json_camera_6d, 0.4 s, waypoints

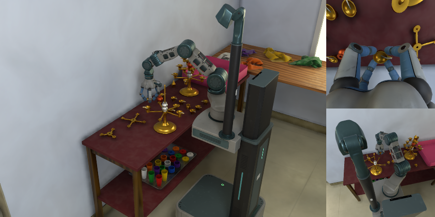R -94 -69 2388, 0 86 51, -99 6 -10, 36, tips 0 -28 156, 27 0 157, 0 27 157, -27 0 157. Base. Camera 1273, 0 -86 -51
{"arm": {"position": [-0.094, -0.069, 2.388], "rotation": [0.119, 0.510, -0.852, -0.993, 0.062, -0.102], "gripper": 0.036, "thumb": [0.000, -0.028, 0.156], "index": [0.027, 0.000, 0.157], "middle": [0.000, 0.027, 0.157], "ring": [-0.027, 0.000, 0.157]}, "base": [0.000, 0.000, 0.000]}

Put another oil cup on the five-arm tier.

{"arm": {"position": [-0.076, -0.086, 2.352], "rotation": [-0.582, 0.414, -0.700, -0.814, -0.298, 0.500], "gripper": 0.022, "thumb": [0.000, -0.022, 0.154], "index": [0.015, 0.000, 0.152], "middle": [0.000, 0.016, 0.152], "ring": [-0.016, 0.000, 0.152]}, "base": [0.000, 0.000, 0.000]}
